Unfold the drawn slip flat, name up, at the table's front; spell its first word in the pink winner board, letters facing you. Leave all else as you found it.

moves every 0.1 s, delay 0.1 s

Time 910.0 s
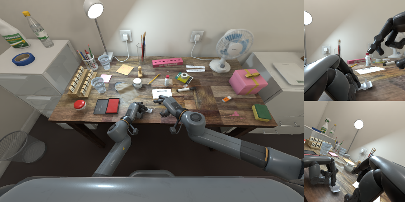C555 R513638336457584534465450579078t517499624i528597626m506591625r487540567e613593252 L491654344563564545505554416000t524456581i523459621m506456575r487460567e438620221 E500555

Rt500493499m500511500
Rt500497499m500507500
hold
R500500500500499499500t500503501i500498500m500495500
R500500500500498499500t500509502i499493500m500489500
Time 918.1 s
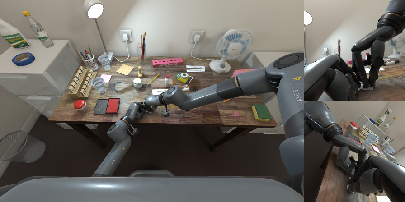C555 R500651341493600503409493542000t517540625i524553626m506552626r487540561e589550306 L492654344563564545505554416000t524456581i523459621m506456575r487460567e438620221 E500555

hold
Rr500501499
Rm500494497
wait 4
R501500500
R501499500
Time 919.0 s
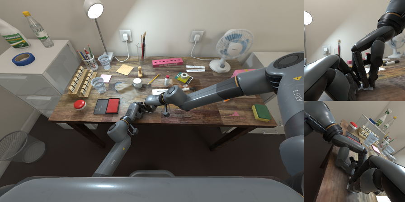C555 R500651341493600503409493542000t516540625i524553626m506551626r487542560e589550306 L492654344563564545505554416000t524456581i523459621m506456575r487460567e438620221 E500555

R501497500501501501500
R501496500502501503500
R502496500502500505500
R502496500502499506500
R502496499503500507500
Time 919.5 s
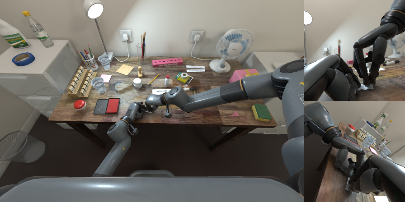C555 R500649341487599506410486542000t516540625i524553626m506551626r487542560e595555302 L491654344563564545505554416000t524456581i523459621m506456575r487460567e438620221 E500555

R503496499503500506500
R503498500
R501499501500500501500
R499500501
hold
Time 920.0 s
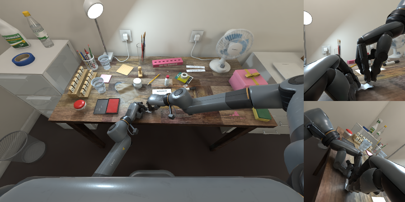C555 R501648341482598508411480541000t516540625i524553626m506551626r487542560e600560298 L492654344563564545505554416000t524456581i523459621m506456575r487460567e438620221 E500555

R500500500500500501500
R502498500502499504500
R504497499503498507500
R506497499504497509500
R507497499504497511500
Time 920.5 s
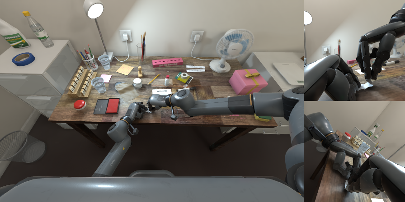C555 R502646340472595512412470538000t516540625i524553626m506551626r487542560e605568290 L491654344563564545505554416000t524456581i523459621m506456575r487460567e438620221 E500555

R508498499504497511500
R507500499504497510500
R504501500503499506500
hold
R499500501500500501500
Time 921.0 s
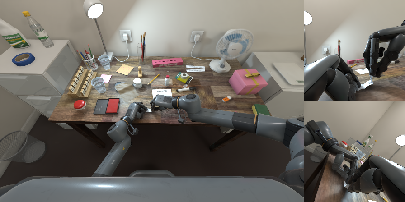C555 R505646340460590516416457533000t516540625i524553626m506551626r487542560e609581278 L491654344563564545505554416000t524456581i523459621m506456575r487460567e438620221 E500555

hold
R500500500
hold
R502501500501499503500
R505501500502498506500e499518482
R506502500502498506500
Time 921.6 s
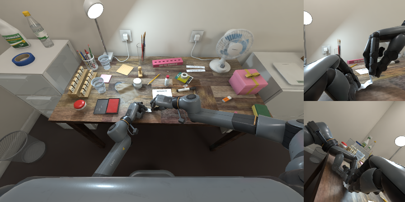C555 R506646340456588516417453531000t516540625i524553626m506551626r487542560e609585274 L492654344563564545505554416000t524456581i523459621m506456575r487460567e438619221 E500555

R506503500503499506500
R506503500503499507500
R505502500502498507500
R506503500502498506500
R505503500502499506500
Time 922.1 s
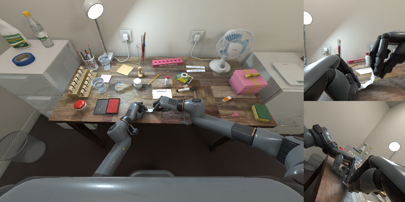C555 R509647339444581518423441525000t516540625i524553626m506551626r487542560e608593266 L491655344563564545505554416000t524456581i523459621m506456575r487460567e438620221 E500555

hold
hold
hold
hold
R501500500
R502500500
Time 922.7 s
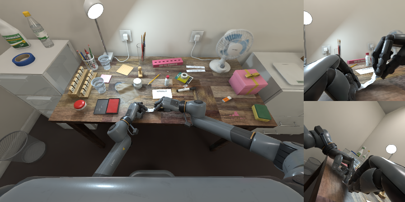C555 R510647339442579519425439525000t516540625i524553626m506551626r487542560e607594264 L492655344563564545505554416000t524456581i523459621m506456575r487460567e438620221 E500555

R502500500
R502499500
R502499500
R502500500
R502500500
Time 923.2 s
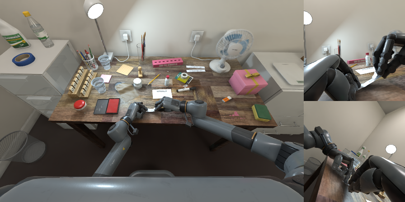C555 R511647339442579519425439525000t516540625i524553626m506551626r487542560e608594264 L492655344563564545505554416000t524456581i523459621m506456575r487460567e438620221 E500555

R502499500
hold
R501500500
hold
hold
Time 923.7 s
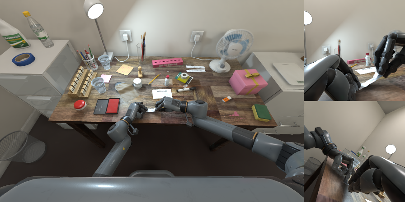C555 R511647339442579519425439525000t516540625i524553626m506551626r487542560e608594264 L492655344563564545505554416000t524456581i523459621m506456575r487460567e438620221 E500555

hold
L498503498
L498500497
L499498498
L501496499
L503495499i500503499
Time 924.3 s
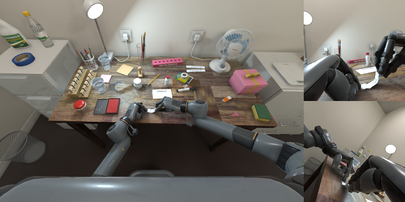C555 R511647339442579519425439525000t516540625i524553626m506551626r487542560e608594263 L491654343562564545505554416000t524456581i523463618m506456575r487460567e436619220 E500555

L505495498i501493504
L506498498i501491504
L506500498i501493503
L505502499
L503503499
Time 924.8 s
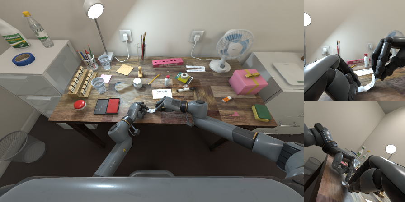C555 R511647339442579519425439525000t516540625i524553626m506551626r487542560e608593263 L494653342562564545505554416000t524456581i523453624m506456575r487460567e438619219 E500555

Li500501500
L501501500i500501500
hold
L500500500
Li500501500
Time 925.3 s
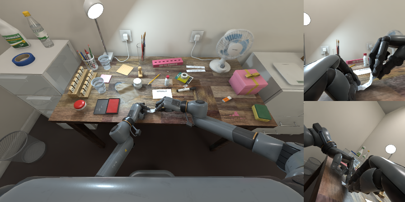C555 R511647339442579519425439525000t516540625i524553626m506551626r487542560e608594263 L495654342562564545505554416000t524456581i524452624m506456575r487460567e439619219 E500555

L499502499
L500503498
L500504498
L500504498
L500503499
L499504499
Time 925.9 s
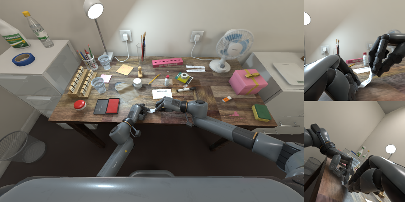C555 R511647339442579519425439525000t516540625i524553626m506551626r487542560e608594263 L494655341562564545505554416000t524456581i524452624m506456575r487460567e440619219 E500555

L499505498
L500505498
L500506499
L500507499i500503499
Li500504499
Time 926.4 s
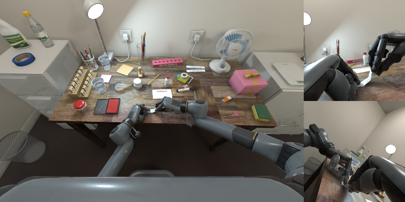C555 R511647339442579519425439525000t516540625i524553626m506551626r487542560e608594264 L494656341563563545505555416000t524456581i524450625m506456575r487460567e441619218 E500555

Li500505498
L500507500i499507498
Li500506498
hold
R501501501 Li499508497
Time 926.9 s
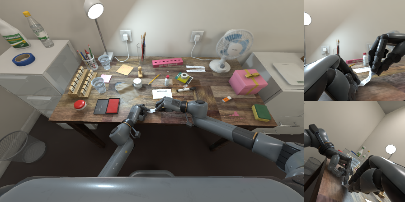C555 R511647339442579519425439525000t516540625i524553626m506551626r487542560e608594264 L494656341563563545505555416000t524456581i524450625m506456575r487460567e441619218 E500555

R502502501 Li499509497
R503502500
R503502500 Li499510496
R503502500
hold
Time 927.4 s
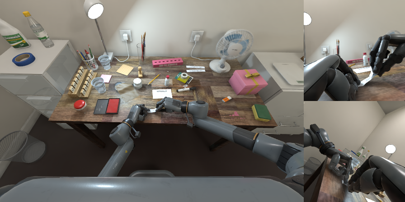C555 R512648339442579519425439525000t516540625i524553626m506551626r487542560e608594263 L494655341563563545505555416000t524456581i524451624m506456575r487460567e442619218 E500555

R502500500
R502500500
hold
R501500501
R501500501
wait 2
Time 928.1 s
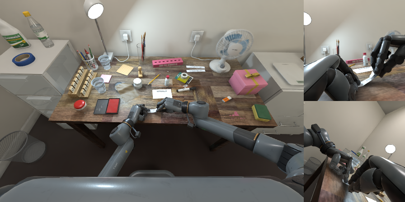C555 R513648339442579519425439524000t516540625i524553626m506551626r487542560e609594263 L495655341563563545505555416000t524456581i524452624m506456575r487460567e442619218 E500555

hold
R502500501 Li499509496
hold
R503500500 Li499510496
hold
R502499500
Li499509496
hold
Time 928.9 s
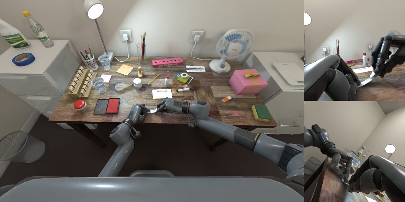C555 R514648338442579519425439524000t516540625i524553626m506551626r487542560e609593262 L495655341563563545505555416000t524457581i524453624m506456575r487460567e442619218 E500555

hold
R502499501t501511497 L497511498498499502500
R503499500 L496514497i499509496
L496514497
R502500500t501510497i500495498 Li499510495
Rr500500501 L496513498
R500500501m500495498 L496513498i499511495
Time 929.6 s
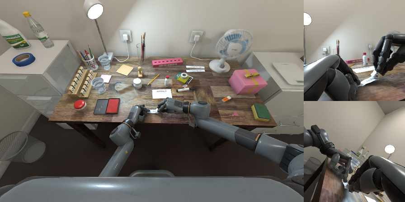C555 R514648338442579519425439524000t516541625i524550625m506551626r487542560e609593262 L494656340563563546506555416000t524456581i524449625m506456575r487460567e442619218 E500555

R501500500 Li499515493
Li499514494
Li499515494
Li499516493
hold
Li499517493
hold
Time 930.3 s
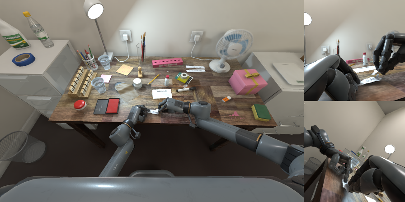C555 R515647338442579519425439524000t516540625i524549624m506550626r487542561e610593262 L494656340563563546506555416000t524456581i524449625m506456575r487460567e442619218 E500555

Li499518492
hold
R501500501 Li499518492
R504500500 L496512498
R507500500500499500500 L496511498i498519491
R509499500
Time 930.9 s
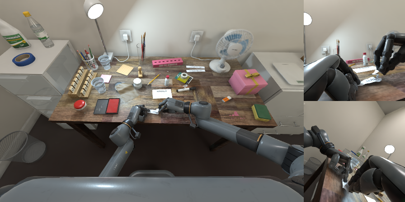C555 R517647338442579519425439524000t516540625i524549624m506550626r487542561e611592261 L494656340563563546506555416000t524456581i524450625m506456575r487460567e442619217 E500555

R509499500500499500500 L497510499i498520490
R508501500
R508502500500499500500 Li498520490
R508502499500498500500
R508502499 Li498519490
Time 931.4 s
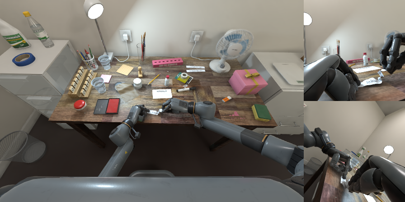C555 R521647337441579518424438523000t516540625i524549624m506550626r487542561e612590260 L494655340563563546506555416000t524456581i523453624m506456575r487460567e441619217 E500555

R508503500499499500500
R508504500499499500500
R508504500500498500500
R507503500
R504501500 Li499518491
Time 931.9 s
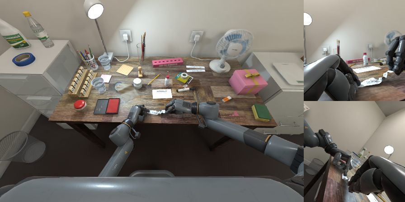C555 R526649336441579516424438521000t516540625i524549624m506550626r487542561e613589260 L494655340563563546506554416000t524456581i523453624m506456575r487460567e441619217 E500555

R501501501
hold
hold
R501502501500499500500t502511497 L498511498
R503503501500498500500t502512497
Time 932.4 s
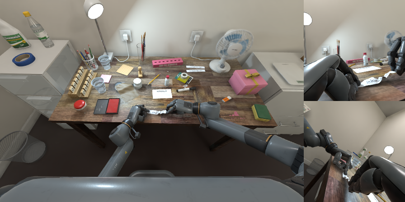C555 R527649336440579516424438520000t516540625i524549624m506550626r487542561e613589260 L494655340563563546506554416000t524456581i523453624m506456575r487460567e441619217 E500555

R504502502r500500499 L498510498
R503502502 L498510497
R503502502 L498510497i499517491
R503502501i500497499m500495497 L498510497
L498510497
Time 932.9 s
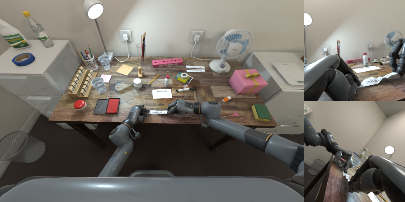C555 R528650337440579515424438519000t516540625i524549624m506550626r487542560e613589260 L494655340562564546506554416000t524456581i523455623m506456575r487460567e441619217 E500555

R502501501 L498510497498500502500
hold
hold
hold
R501501501
L498510497i499515492
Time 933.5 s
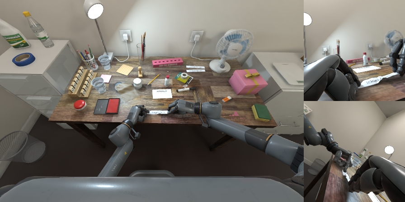C555 R529650337440579515424438519000t516541625i524549624m506550626r487542560e613589260 L494655339562564545505554416000t524456581i523455623m506456575r487460567e440619217 E500555

R501501500
R502501500 L498510497i499514493
R502500500 L498510497
R502500500 Li499514493
L498509498i499514493
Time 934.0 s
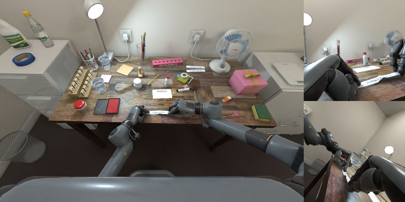C555 R530650336440579515424438519000t516541625i524549625m506551626r487542560e614589260 L494655339562564545505554416000t524456581i523454624m506456575r487460567e440619216 E500555

R502501501 L498509498
Li499514493
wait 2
Rt502514496m500493497r500500499
R501501500i500496499r500501498 L498509498
R502501500r500501498
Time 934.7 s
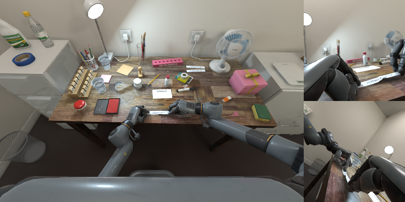C555 R530651336440579515424438519000t516541625i524550625m506551626r487542558e614589260 L494655338562564545505554416000t524456581i523453624m506456575r487460567e440619216 E500555

R502500499i500495498r500501498 L498509497i499514494
R502500499
R502501500
R503501500r500500499
hold
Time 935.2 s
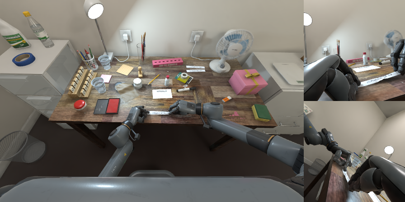C555 R531650336440579515424438519000t516543625i524551625m506551626r486543557e614589259 L494655338562564545505554416000t524457581i523453624m506456575r487460567e440618215 E500555

L498509498
Li499513494
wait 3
R500501501 L498508499
R499501501
R498501501 L498507499
R497501501 Li499514493
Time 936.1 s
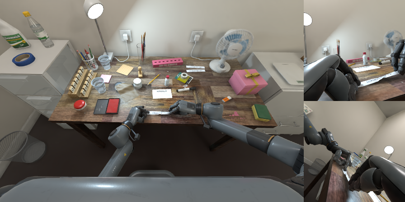C555 R531651336440579515424438519000t516543625i524551625m506551626r486543556e614589259 L493655338562564545505554416000t524456581i523453624m506456575r487460567e440618215 E500555

R497501501
R497501501 L498506499
Li499513493
R498500501 L499507499
Li499512494
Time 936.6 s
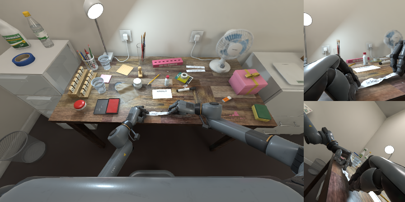C555 R530651336440579515424438519000t516543625i524551625m506550626r486543556e613589260 L493655338562564545505554416000t524456581i523456622m506456575r487460567e440618215 E500555

hold
Li499511495
Li499509495
Li499508496
L499506500i499509496
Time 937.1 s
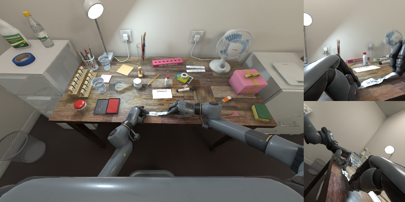C555 R529651336440579515424438519000t516543625i524551625m506550626r486543556e613589260 L493655337562564545505554416000t523457581i523456623m506456575r487460567e439618215 E500555

L499504501
L499502501i499508496
L498501500
L498498500i500506497
L497496501i500505497
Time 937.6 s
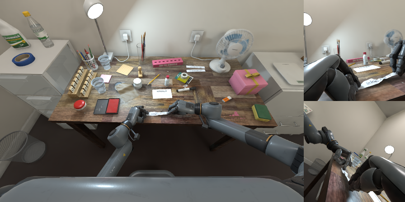C555 R529651336440579515424438519000t516543625i524551625m506550626r486543556e613589260 L493655337561565544505553415000t524457581i523459621m506456575r487460567e438618215 E500555

L496493502i500504498
L495492502i500497502
L497495502i500495503
Li500496502
Li500497501
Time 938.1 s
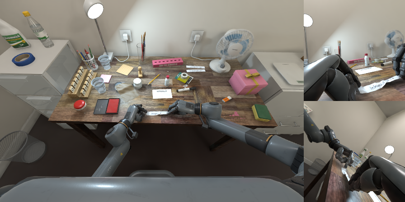C555 R529651336440579515424438519000t516543625i524551625m506550626r486543556e613589259 L491652338561565544505553415000t524457581i523453624m506456575r487460567e434618216 E500555

hold
hold
Rt502506498i500498499m500498497r500499502
Rt501496499i500505500m500506498r500499505
R501500499t501490499i501508500m500511499r500498509
Rt501489499i501507499m500511500r500499508
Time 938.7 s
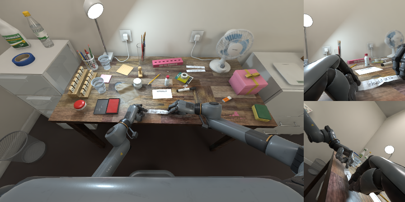C555 R529651336440579515424438519000t517540624i524555625m506555624r487541561e613589259 L491652338561565544505553415000t524457581i523453624m506456575r487460567e434618216 E500555

R500500500t500490500i501508500
Rt500495500i500504500r500500502
R500501500
hold
Rt500497501m500499500
R501500500t499496501
R502499500
